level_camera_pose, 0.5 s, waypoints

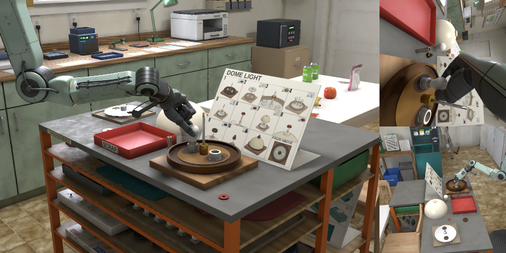R 0 485 1432, 62 78 0, 1 0 100, 23, tips 19 28 148, 20 85 150, 8 54 76, -13 51 67. Base. Camera 606, 0 31 95, 100 1 0
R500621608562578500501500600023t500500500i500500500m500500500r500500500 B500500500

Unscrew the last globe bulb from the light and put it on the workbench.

R500622608559579518472500596007t501513497i501488498r500500501
